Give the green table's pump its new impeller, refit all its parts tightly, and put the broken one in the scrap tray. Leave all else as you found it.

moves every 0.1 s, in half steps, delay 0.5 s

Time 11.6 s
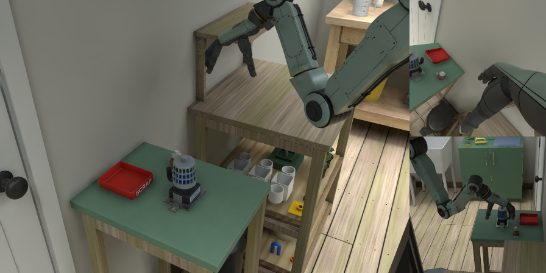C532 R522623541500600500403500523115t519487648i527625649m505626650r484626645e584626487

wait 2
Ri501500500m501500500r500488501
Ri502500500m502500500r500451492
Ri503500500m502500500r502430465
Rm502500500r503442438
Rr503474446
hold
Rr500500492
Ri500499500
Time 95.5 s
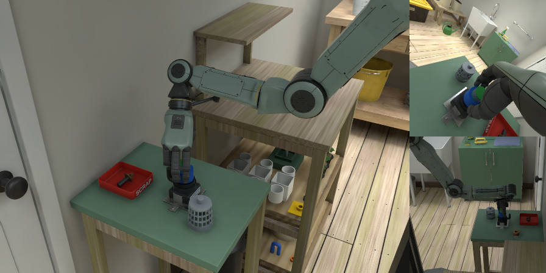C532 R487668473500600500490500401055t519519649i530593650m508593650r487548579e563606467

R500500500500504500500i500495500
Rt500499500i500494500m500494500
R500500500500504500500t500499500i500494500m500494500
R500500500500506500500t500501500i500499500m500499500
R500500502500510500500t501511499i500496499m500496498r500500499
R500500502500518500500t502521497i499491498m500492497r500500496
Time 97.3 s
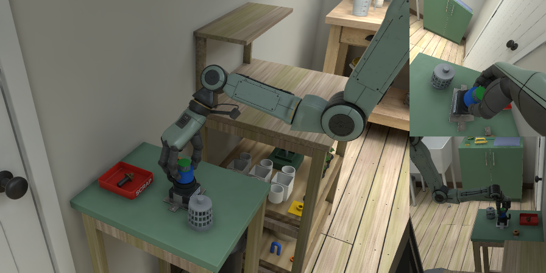C532 R487668473501600500412500453042t519524649i531585650m507585650r487549571e590618453

R500500500502554500500
R500500500502554500500
R500500500500554500500
R500500500500554500500
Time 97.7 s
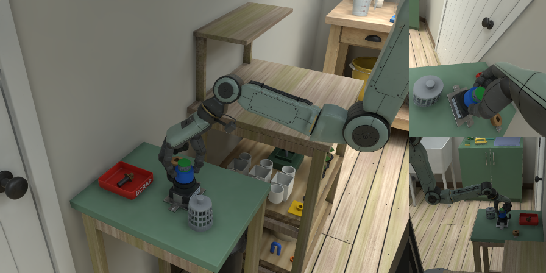C532 R487668473500600500400500494042t519524649i531585650m507585650r487550568e597619449

R500500500500556500500
R500500500500558500500
R500500498500560500500
R500500498500566500500
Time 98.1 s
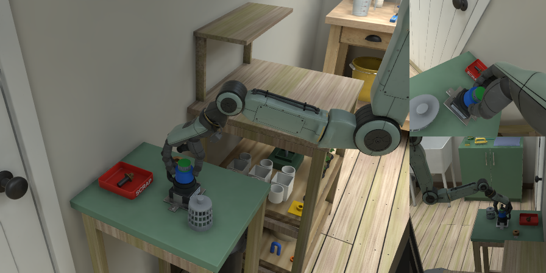C532 R487668473500600500408500540042t519524649i531585650m507585650r487552568e600619446

R500500500500570500500
R500500500500572498500
R498500500500578498500
R498500500500578498500
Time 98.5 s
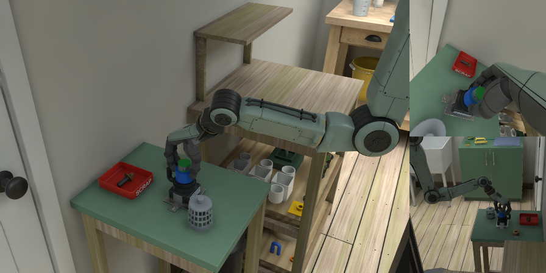C532 R487668473500600500430500571042t519523649i531585650m507585650r487552568e597619446

R500500500498568498500
R500500500498554498500
R498500500500536498500
R498500500500520500500
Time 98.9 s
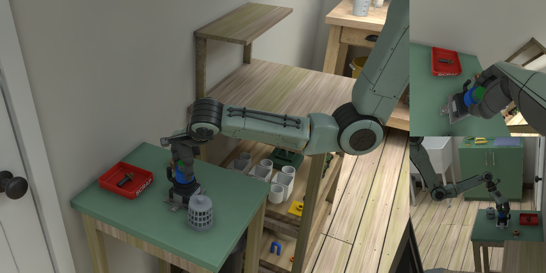C532 R487668473499600500483499598042t519524649i531585650m507585650r487552568e581616444

R500500500498508500500
hold
hold
Rt502516497i499491498m500492498
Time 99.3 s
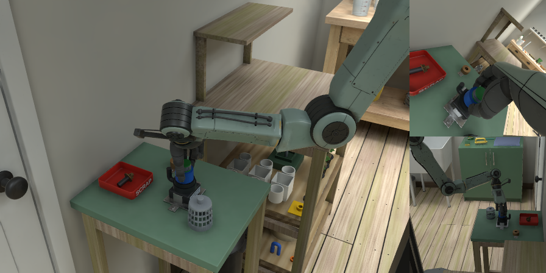C532 R487668473500600501526500596042t518524649i531585650m507585650r487552568e570612444

R498498500500498500500t500503500i500498500m500499500
Rt500499500i500501500m500501500
R500498498500496500500
R500498498500492500500t501500500i500501500
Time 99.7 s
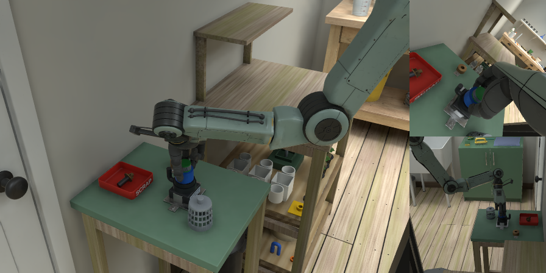C532 R487668473500600501535500594042t518524649i531585650m507585650r487552568e567611444

R500500500500486500500t500499500m500501500
R500500500500472500500t500496500i500503500m500504500
R500500500500458500500t500494499i500508499m500507499r500498505
R500500500500442500500t501497500i500506499m501506499r500499506
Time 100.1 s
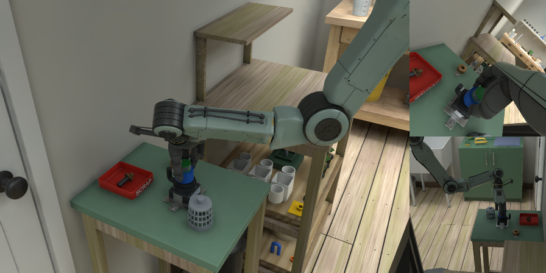C532 R487668473500600500534500594046t518522649i531586651m507586651r487552568e567611444

R500500500500430500500t501501500i500503500m501503500r500499506
R502498500500426500500m501500500r500499506
R502498500500426502500i500499500r500498505
R500500500500428502500t500501500r500498504
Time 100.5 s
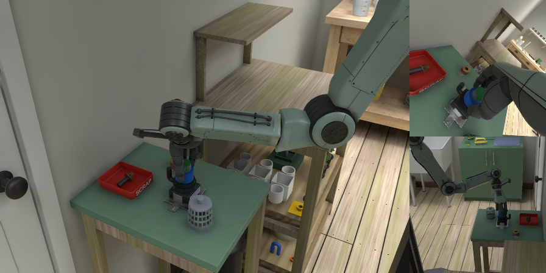C532 R487668473500600500518500598051t518519649i531589651m507589651r487552568e570612444

R500500500500434502500
R500500500500438502500
R500500500500440500500r500500501
R502500502498444500500
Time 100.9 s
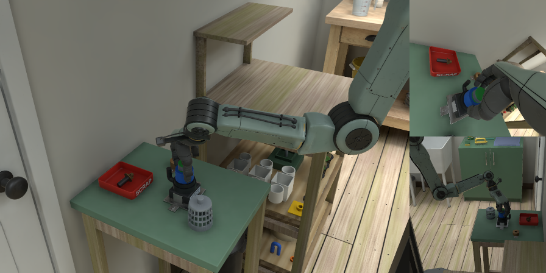C532 R487668473501600500465500594056t519519649i531594650m508594650r487550576e585617444

R502500502498446502500
R500502500500446502500
R500502500500446500500
R500500500498444500500
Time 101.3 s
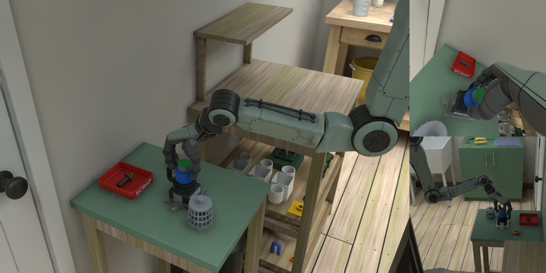C532 R487667473501600501420500560055t519519649i531593650m508593650r487548579e598619446

R500500500498444500500
R500502500500444500500
R500500502500442500500
R500500500500438500500
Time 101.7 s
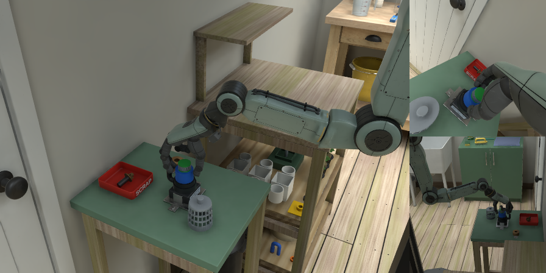C532 R487668473500600501403500523055t519519649i531593650m508593650r487548580e600619447

R500500500500436498500
R500502500500430498500
R500502502498424498500
R500502502498420498500
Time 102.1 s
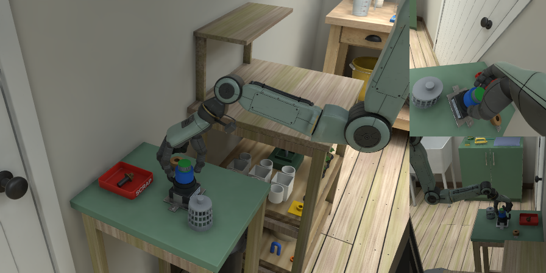C532 R487668473500600501401500484055t519519649i531593650m508593650r487548580e596619449

R500502500500418498500
R500500500500426498500
R500500500500436498500
R500500500500452498500
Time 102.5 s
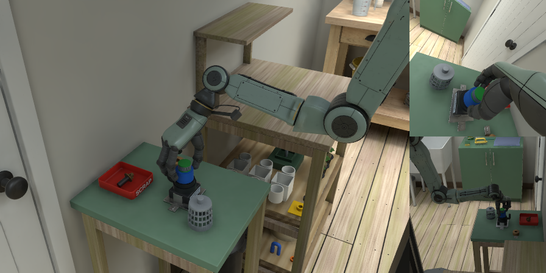C532 R487668472500600501422500437055t519519649i531593650m508593650r487548580e586617456

R502500500500470498500
R502500498500486498500
hold
hold
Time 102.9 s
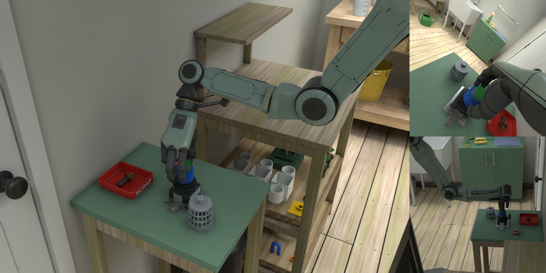C532 R487668473499600500476500403055t519519649i531593650m508593650r487548580e567608465

Rt500501500i500499500m500499500
R500500500498502500500t500504500i500496500m500496500
Rt500505500i500495500m500495500
R500500502500504500500t500505500i500495500m500495500
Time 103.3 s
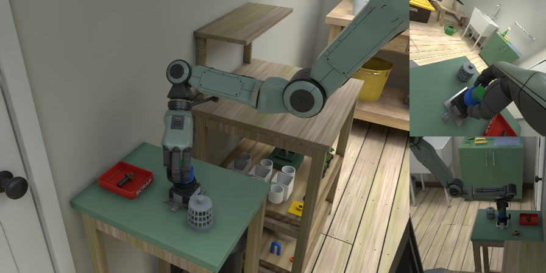C532 R487668473500600500490500401055t519519649i531593650m508593650r487548580e562606467

R500500500t500499500i500495500m500495500
R502500498500504500500i499500500m500495500
R500500498500510500500t501510498i499496499m500496499r500500499
R500500502500518500500t503533492i498486497m499488496r500500497
R500500502500536500500t505550482i498477494m499479492r500500496
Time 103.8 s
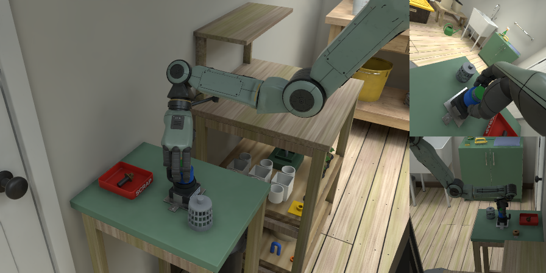C532 R487668473500600500489500401048t519522649i531589650m508589650r487548580e563606467

R500500500500554500500t506553478i497474492m499476490r500500496
R500500498502566500500t506553478i497472491m499474489r500500496
R500500498502576500500r500500497
R500500498500580502500r500500497
